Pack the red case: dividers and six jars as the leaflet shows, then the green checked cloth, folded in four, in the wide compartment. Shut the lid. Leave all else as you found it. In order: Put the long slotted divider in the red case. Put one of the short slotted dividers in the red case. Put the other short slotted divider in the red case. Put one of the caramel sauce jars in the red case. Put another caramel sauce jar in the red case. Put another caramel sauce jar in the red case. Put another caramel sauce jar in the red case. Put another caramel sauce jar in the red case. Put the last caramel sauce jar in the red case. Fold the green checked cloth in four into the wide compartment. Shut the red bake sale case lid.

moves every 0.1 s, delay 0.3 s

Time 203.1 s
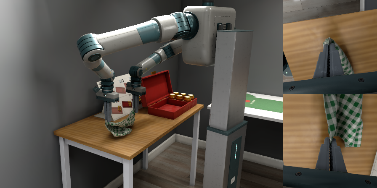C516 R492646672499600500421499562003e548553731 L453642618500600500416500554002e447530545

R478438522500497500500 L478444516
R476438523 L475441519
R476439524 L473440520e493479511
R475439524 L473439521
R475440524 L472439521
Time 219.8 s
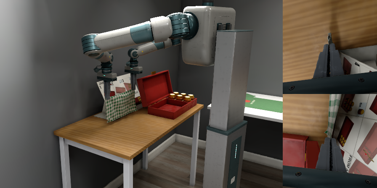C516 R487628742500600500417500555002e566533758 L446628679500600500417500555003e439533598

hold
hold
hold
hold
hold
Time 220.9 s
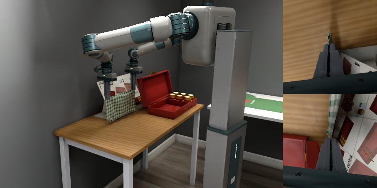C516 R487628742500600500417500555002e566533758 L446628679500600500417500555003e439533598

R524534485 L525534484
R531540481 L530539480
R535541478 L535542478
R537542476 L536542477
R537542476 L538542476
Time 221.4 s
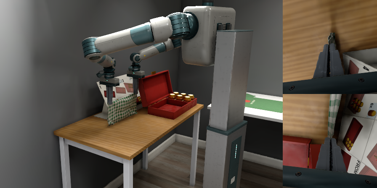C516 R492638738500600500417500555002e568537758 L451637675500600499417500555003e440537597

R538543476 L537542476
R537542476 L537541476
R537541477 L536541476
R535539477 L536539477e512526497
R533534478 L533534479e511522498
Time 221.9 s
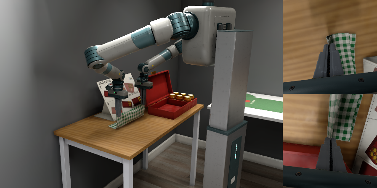C516 R507655729500600500417500555002e576548759 L466655666500600499417500555003e444548594

R528527481 L529527482
R524520485 L524520485
R520515487 L519514488
R513509492 L513509491
R508504495500500500534 L508504495500500500533
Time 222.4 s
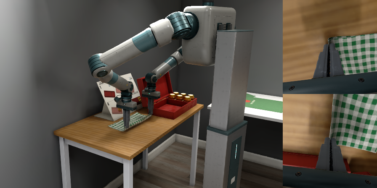C516 R520670720500600500417500555002e583558757 L479670657500600500417500555003e448558591

hold
hold
hold
R500497500 L501497500
R500489500 L501489500
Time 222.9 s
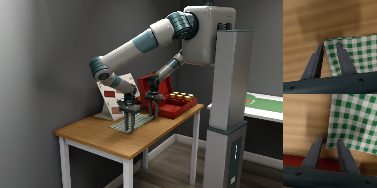C516 R524673718500600500417500555036e585561757 L483673654500600500417500555032e450561590

R501478499e499486508 L499478501500501500500
R504464494499505501500e503481513 L494464508501505499500
R506456488498512501500 L488455517502512499503
R508459478497523503500 L479458532503523497500
R508468469495532504503 L474467544504532496500
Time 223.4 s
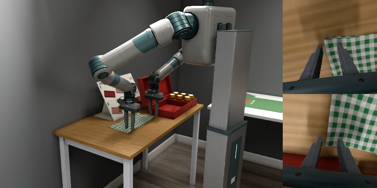C516 R524671718500600500417500555036e585559758 L483671654500600500417500555036e449560590

R505477463495538505500 L474476553504538494500
R499482461495541506500 L478481556504540493500
R492484461496541507500 L484482556504541493500
R486484462497541507503 L489483554503541493504
R479484465498541508500 L496483552503541493500
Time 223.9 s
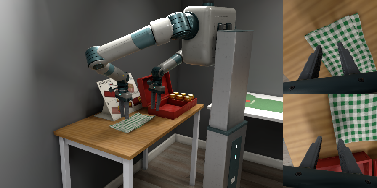C516 R526655707494600496443500582039e591557761 L474655670506600503443501582039e444549595

R474484468499541508500e485527474 L501483548502542492500
R470484473500542508500 L507483544501542492500
R466483477501541508503 L510483539499541492503
R465484483502540508500 L512484533498539493500
R466485488503536507500 L513485526498536494500
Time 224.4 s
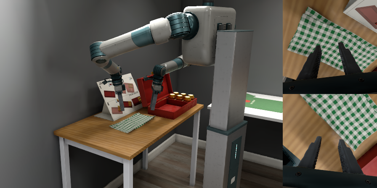C516 R519649693482598500498500600042e590569754 L470649691519598499499501600043e446544614

R473488492503529506500 L512487518499530495500
R480491496502521504500 L509490511499522497500
R489495498501513503500 L506494506499513498500
R495497499
hold
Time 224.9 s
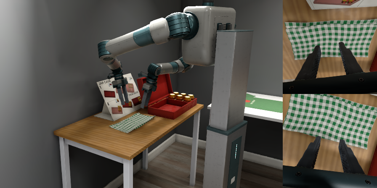C516 R506643687477596512545500589045e580578740 L474644703524596487545501589046e454543634

hold
hold
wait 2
R500499499 L500499498
hold
hold
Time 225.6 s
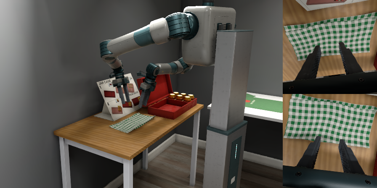C516 R503642687476596516555500584045e578580737 L475642705525595483555500583046e456543638

hold
R501499499
L501499499
hold
R501504500 L501504499
R500513500 L500513500
R500527501 L500527501
R499541501 L499541502
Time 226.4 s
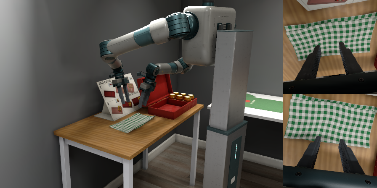C516 R503642686476596516555500584045e578580737 L475642704525595483555500583046e455543638

R499549501e506513489 L499549502
R499550501 L499550502
R500546501 L499545502
R501541501 L500541501
R501534500 L500534499
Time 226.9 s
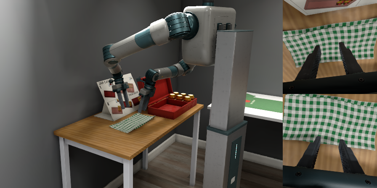C516 R502654687476596516555500583045e580583734 L474654705525595483555500583046e461550641

R501526500 L501526499
R501519500 L501519499
R501514500 L501514499
R501510499 L501510499
L501505500
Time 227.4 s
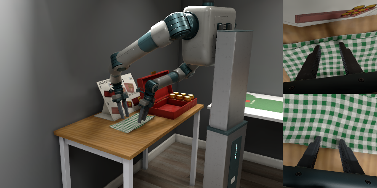C516 R502670687476596516555500584045e582588729 L474670705525595483555500583046e471561646

R500502500500500500490 L501502500500501501490
L500502500
R500502500500500500490 L500502500500500500490
R499502500500500500490 L499502499500500500490
R499501501500500500490 L499502499500500500490
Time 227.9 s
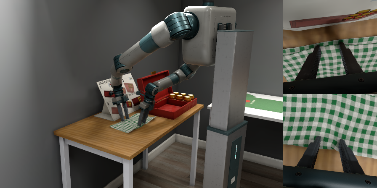C516 R502675687476596516555500584045e583589728 L474675706525595483555500583044e474563648

R499501501500500500490 L499502499500500501490
R498501501500500500490 L499502499500500501490
R498501500500500500490 L499502499500500500491
R498502500500500500491 L499502499500500500492
R499502500500501500494 L498502499
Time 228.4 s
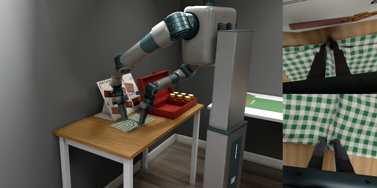C516 R502675688476596516555500584022e582589728 L473675706525595483556500583017e475564649

R500502501
hold
hold
hold
hold
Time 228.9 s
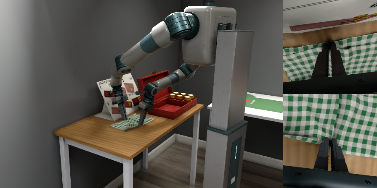C516 R501675688476596516555500583007e581589727 L473675707525595483556500583007e476564649

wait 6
R501491500 L499492498
R501480500 L499480498
R501466501500499500500 L500466499500499501495
R503457500500499500495e496484518 L502456500
R507450502500497500500 L506448500500497500500
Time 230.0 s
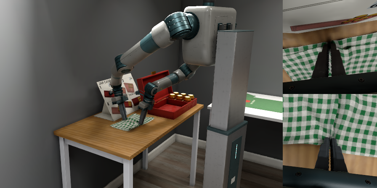C516 R501674688476596516556500583004e582589727 L473674706525595483556500583006e476564649

R511445505500496500500 L508443500500496500500e472465489
R516439508500494500500 L511438501500494499500e473463490
R519435510500493500500 L514434502500493499500
R522433512500491499500 L516432503500491499500
R524433515500490499500 L519431503500489499500
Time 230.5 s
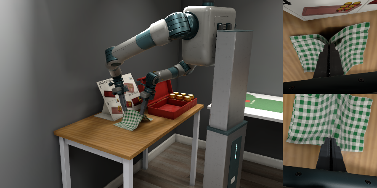C516 R503655689475596515553500585002e581583735 L474655707524596484553501585003e463552642

R530436520500485499500 L523434503499484499500
R537441527500479499500 L528440503499479499500
R543454535500472499500e547451554 L534453504499473499500
R546467541500468499500 L538467504500468499500
R546480544500465499500 L540479503500465500500
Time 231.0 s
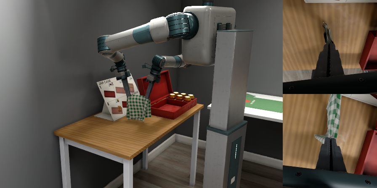C516 R512628695473596511539500592002e585571749 L481628708526596489539500592003e453536637

R544487545499464500500 L542486502500464500500e495493493
R541491545499464500500 L544490502500464499500e498495498
R540492545499464500500 L547491503500464499500
R542493545500464500500 L553493504500464499500
R545493545500464500500 L559493506500464500500
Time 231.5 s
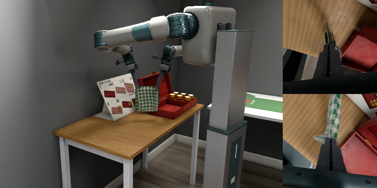C516 R528617711471596500498500600002e609552769 L494617710528596500499500600003e449530632

R549494544500466500500 L567495509500466500500
R553496543500469500500e560466500 L572496511500469500500
R556498540500473500500 L575498513501473500500
R558499536500477499500 L575499515501477500500
R560501531500481499500 L574500516501481500500
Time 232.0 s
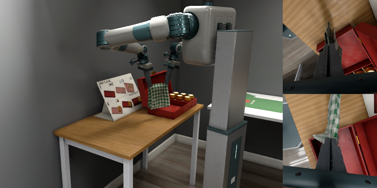C516 R548614732475596484446500584002e638535776 L519614713524596515447501585003e451529637

R560502528500484499500 L573502516500484499500
R559503527501486500500 L571502516501486500500
R556502525501487500500 L567502515501487500500
R547502520501490499500 L556501512501489500500e545511534
R535501514500492499500 L542501508500492500500e536508525
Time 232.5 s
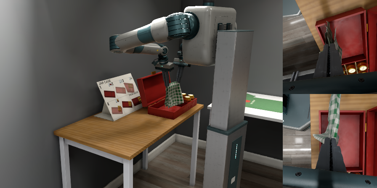C516 R572615747481595477424500565002e663525772 L550615720519596521424501565003e466536656

R520500507 L524500504
hold
hold
hold
hold
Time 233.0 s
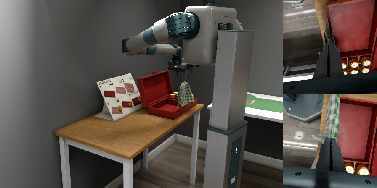C516 R588616754484595475417500555002e677520767 L569616725516596523417500555003e484541669

hold
hold
hold
R500499499
hold
